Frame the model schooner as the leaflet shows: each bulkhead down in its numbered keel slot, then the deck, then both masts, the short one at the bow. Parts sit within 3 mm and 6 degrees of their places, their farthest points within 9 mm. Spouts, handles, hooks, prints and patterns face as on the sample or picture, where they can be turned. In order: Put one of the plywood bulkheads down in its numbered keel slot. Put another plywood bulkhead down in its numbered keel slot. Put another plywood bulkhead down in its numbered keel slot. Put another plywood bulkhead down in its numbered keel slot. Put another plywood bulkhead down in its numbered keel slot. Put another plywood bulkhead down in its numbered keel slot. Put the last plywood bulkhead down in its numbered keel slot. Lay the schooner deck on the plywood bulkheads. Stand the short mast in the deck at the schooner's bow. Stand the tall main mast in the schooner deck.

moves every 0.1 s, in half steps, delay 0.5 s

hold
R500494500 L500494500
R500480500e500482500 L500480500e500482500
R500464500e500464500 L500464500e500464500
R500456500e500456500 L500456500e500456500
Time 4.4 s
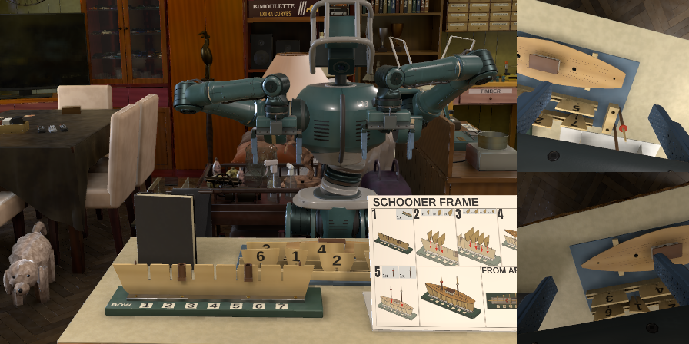C515 R512609685500600500600500496110e447566722 L586602672500600499600500495110e654545703

R500462500e500460500 L500462500e500460500
R500476500e500470500 L500476500e500470498
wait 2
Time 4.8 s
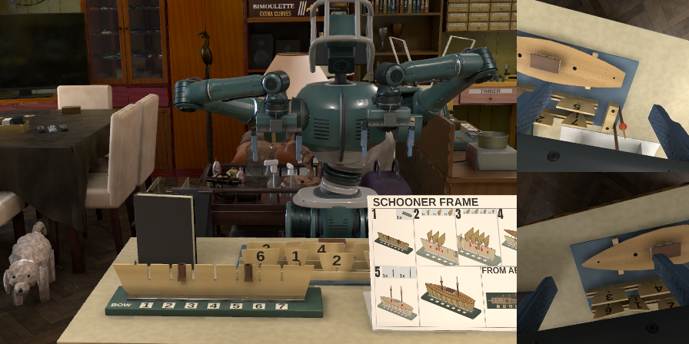C515 R512605685500600500600500496110e447562722 L586598672500600499600500495110e654541703

hold
hold
R500498500
B500500501
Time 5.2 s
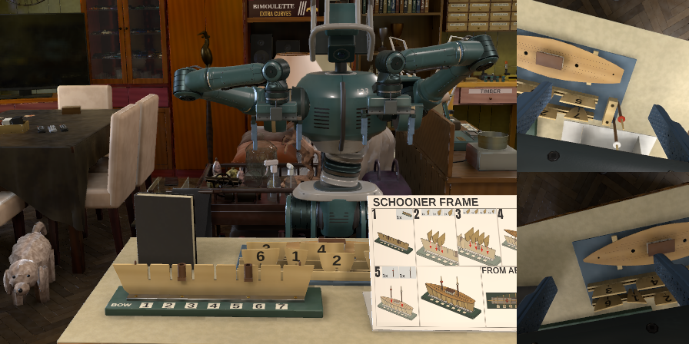C515 R512599685500600500600500496110e447555722 L586592672500600499600500495110e654535703

B499499507
B497496517
B496494529
B495492539
B494491547
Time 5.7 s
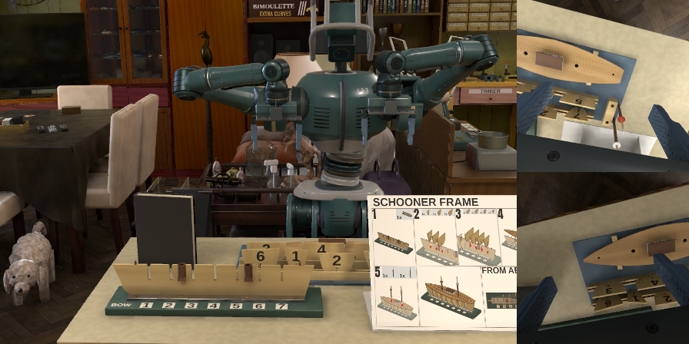C515 R512599685500600500600500496110e447556722 L586592672500600499600500495110e654535703

B492489555
B491487563
B491486570
B491485574
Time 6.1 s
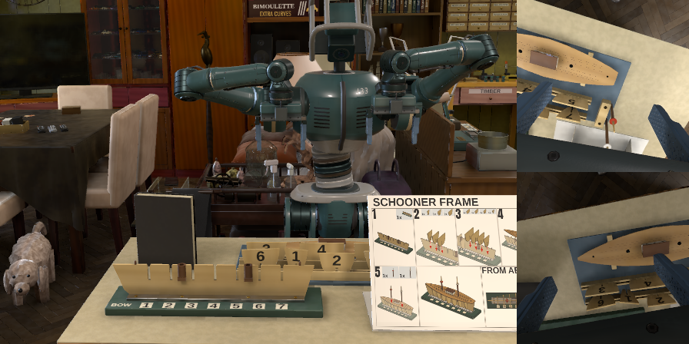C515 R517599683500600500600500504110e449556714 L591592676500600499600500503110e657535712

B490484578
B489484580
B489484580
B490483580
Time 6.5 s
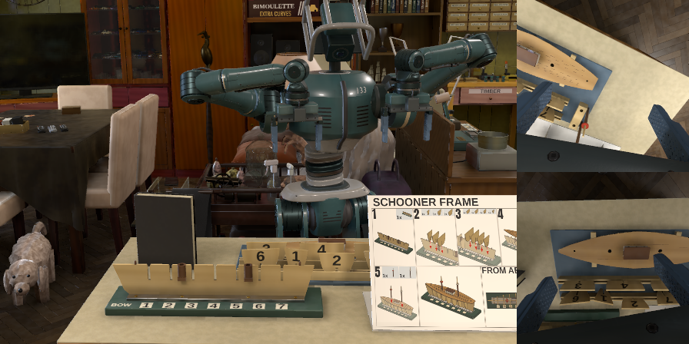C515 R529599679500600500598500522110e457556698 L604592686500600499598500521110e662535733

B490483579
B490485575
B491486571
B492487564
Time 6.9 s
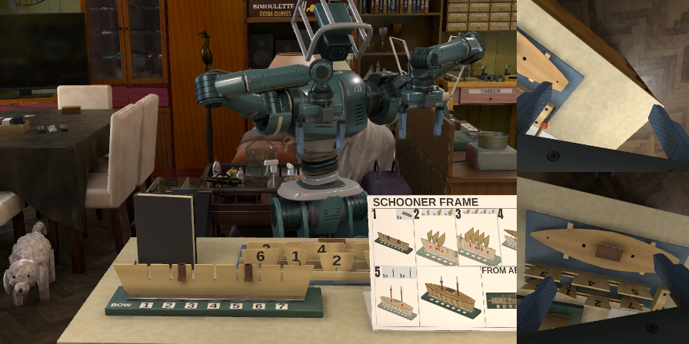C515 R546599678500600500590500544110e471556679 L617592702500600499590500544110e662535762

B492488558
B493490550
B494492541
B496494531
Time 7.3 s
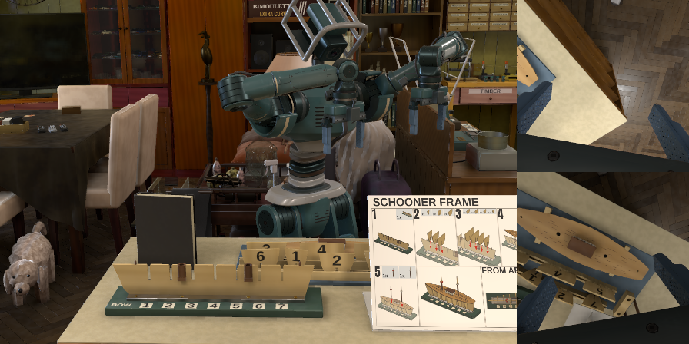C515 R561599680500600500577500563110e488556664 L625592719500600499578500563110e656535788

B497496521
B499498510
hold
hold
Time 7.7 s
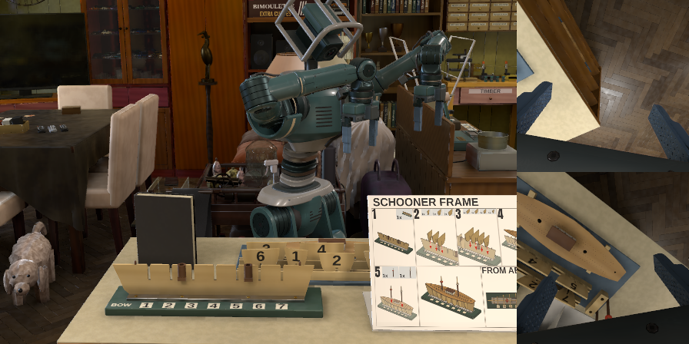C515 R571599684500600500567500574110e502556657 L628592732500600499567500574110e648535805

hold
hold
R495504495500506500460
R488508489501514502460
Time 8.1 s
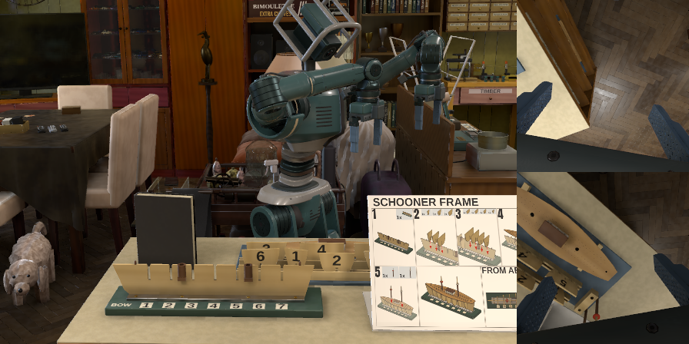C515 R574599685500600500564500577110e506556655 L629592736500600499564500577110e646535809

R482512483503524503460
R478514480503530503460
R475516477503534503460
R473518477503536503460
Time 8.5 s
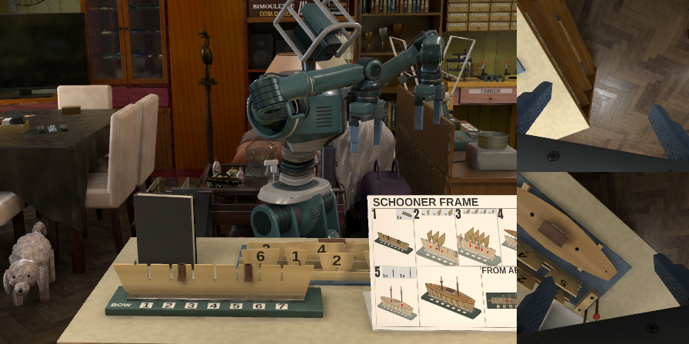C515 R574599684500600500565500576109e505556655 L629592736500600500564500577110e646535809

R473518475503538503460
R473518475503538503460
R473518475503536503463
R473518475504536501500
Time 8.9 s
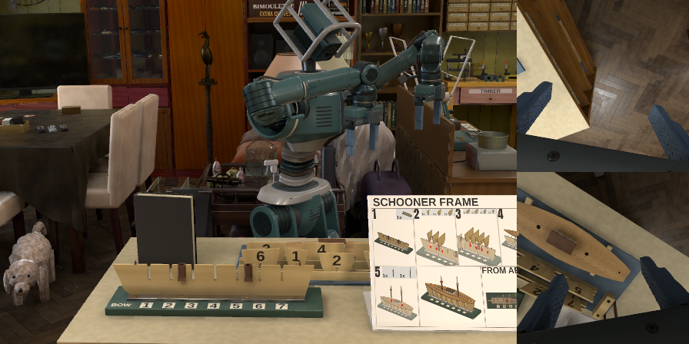C515 R569602680498600502579500561073e499559655 L629592736500600500564500577110e646535809

R473518475504536501500
R473516475504536501500
R475516475506536501500
R475518475506536501500
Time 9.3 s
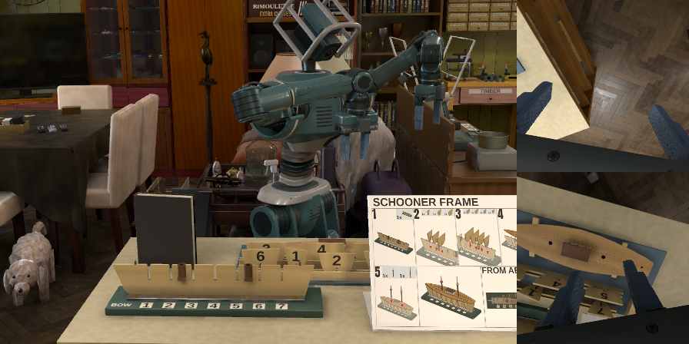C515 R563606675498600506593500537037e492563655 L629592736500600500564500577110e646535809

R475518475504536501500
R475518475504538501500
R475518475504536499500
R476518473504536499500
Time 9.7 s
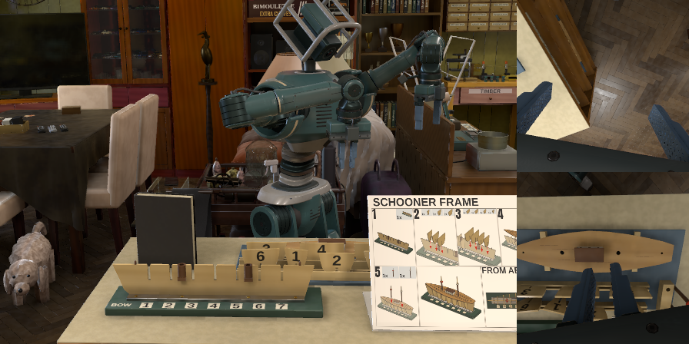C515 R558610670499600510599500510018e484567657 L629592736500600499564500577110e646535809

R476516473504536499500
R476518473504538499500
R475518475504536499500
R475518475504536499500
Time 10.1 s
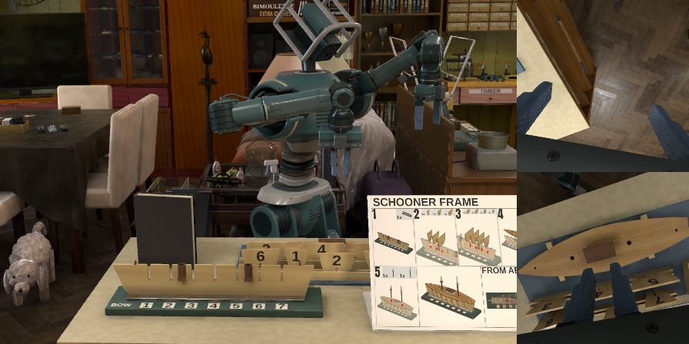C515 R552614664502599513598500482018e476571659 L629592736500600499564500577110e646535809

R475516475503536497500
R476518473503538497500
R476516473503536497500
R476516471503536497500
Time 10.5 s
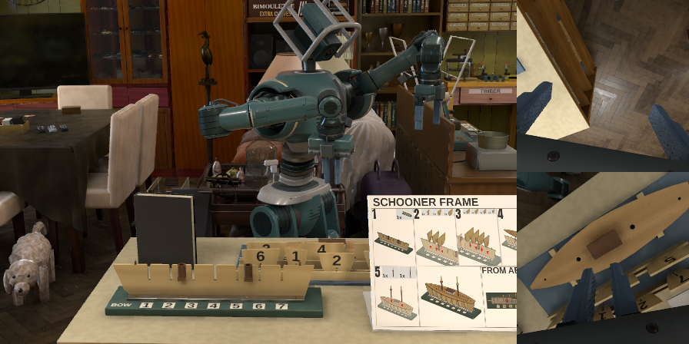C515 R547618659507599515590500456018e469574663 L629592736500600500564500577110e646535809

R476518471503536497500
R476518473503536497500
R476518473503536497500
R476516473503536497500e479516519 Le500500500
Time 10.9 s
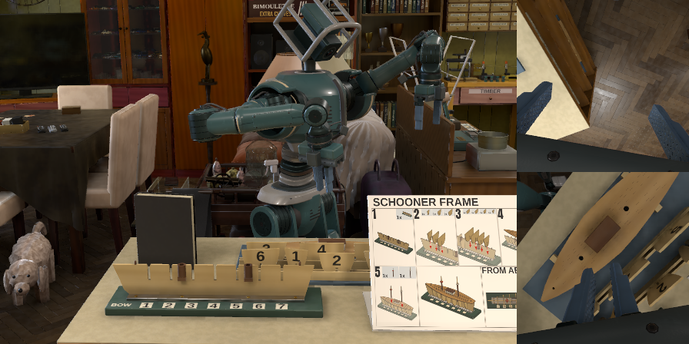C515 R541621653514598515575500434018e462577667 L629592736500600500564500577110e646535809

R476518471503538497500e479516519
R478516472501536496500e480514520
R476518473501536496500
R476516471501536496500
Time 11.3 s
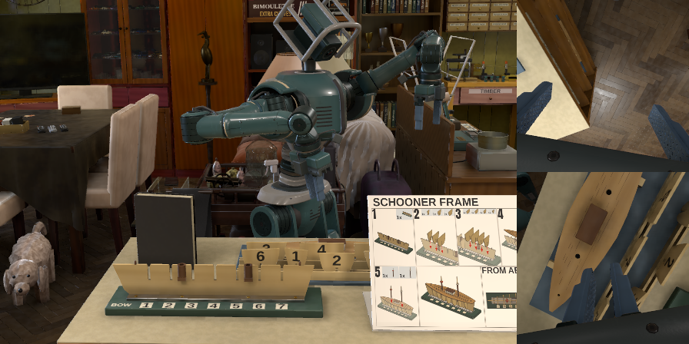C515 R536625647520597513554500416018e457579671 L629592736500600500564500577110e646535809

R474518471501538496500
R476518471501536496500
R474518471501536496500
R474518471499536496500
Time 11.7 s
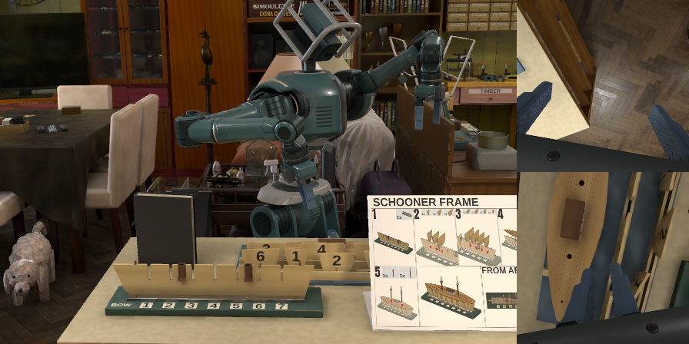C515 R531629641526596508529500404018e452582676 L629592736500600500564500577110e646535809

R474518471499536496500
R474518471499536496500e487510517
R478520474499534496500e493512513
R483524479499528498500
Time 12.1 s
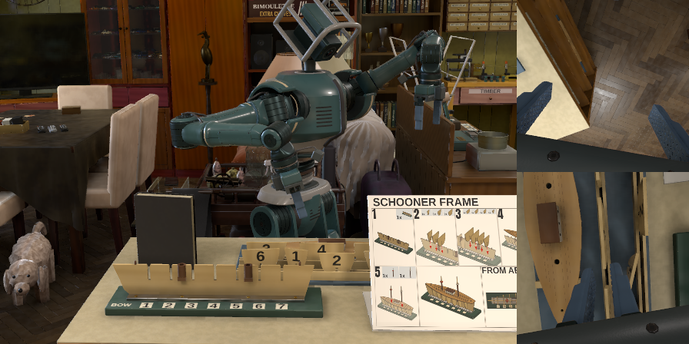C515 R525632635530595501502500400018e449584680 L629592736500600500564500577110e646535809

R489528485500518498500
R494528492500508498500
R497518497
hold
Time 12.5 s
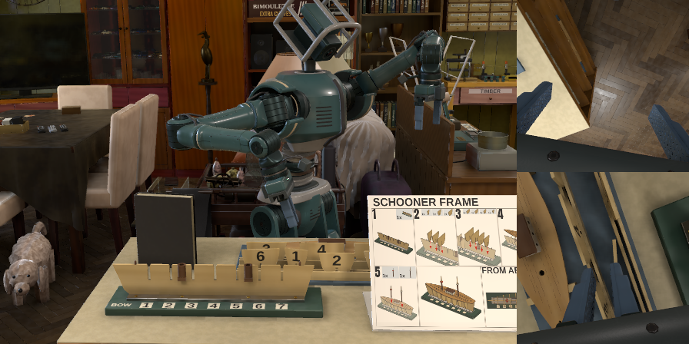C515 R520636629532594492476500403018e446586684 L629592736500600500564500577110e646535809

hold
hold
R502516500500500502500
R501536502
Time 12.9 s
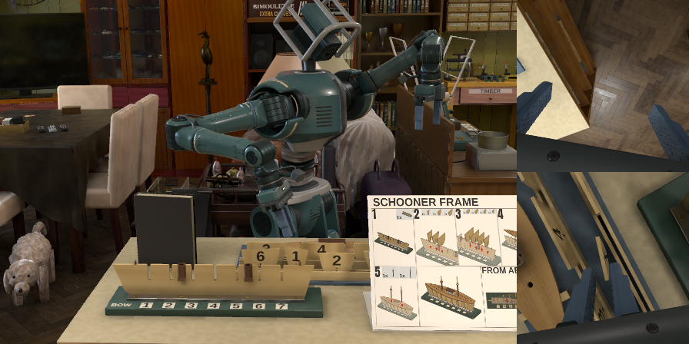C515 R518642627533594489468501405018e445586684 L629592735500600500564500577110e646535809

R501550502
R500552500
R500546500e506504493
R500534500
R500516500
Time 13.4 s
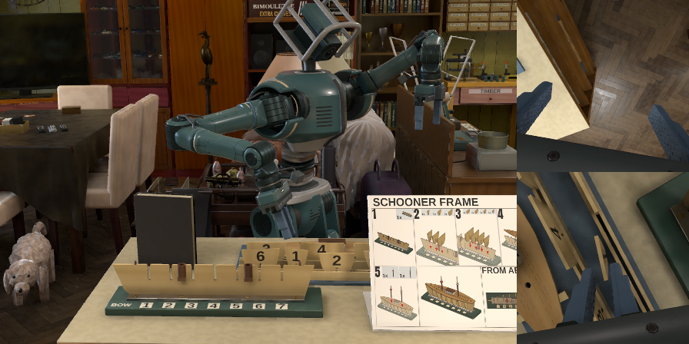C515 R519644627532594489468500405018e446585684 L629592736500600500564500577110e646535809

R500506500
hold
R500500500
R500500500500500502482
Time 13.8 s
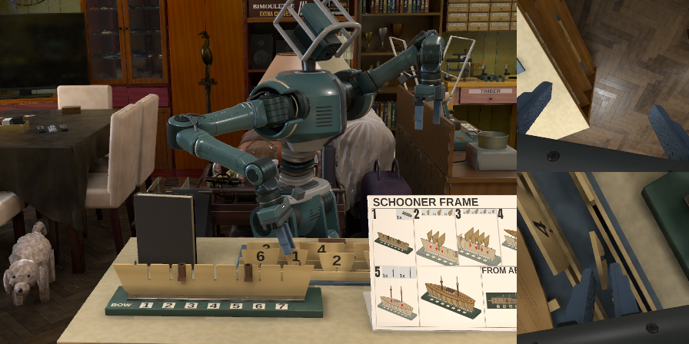C515 R519654627532594489468500405018e447585683 L629592736500600500564500577110e646535809

hold
hold
hold
hold
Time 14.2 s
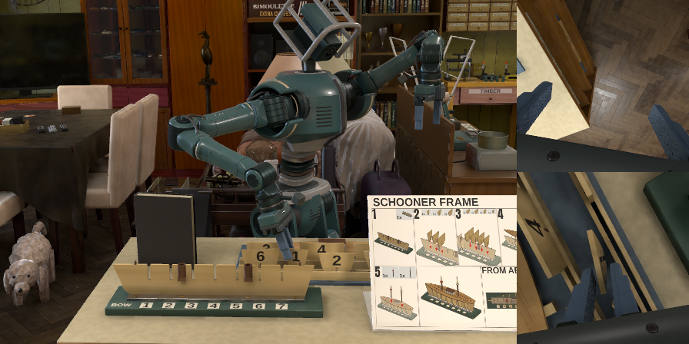C515 R519656627532594489468500405018e447585682 L629592736500600500564500577110e646535809

hold
hold
hold
R500480500
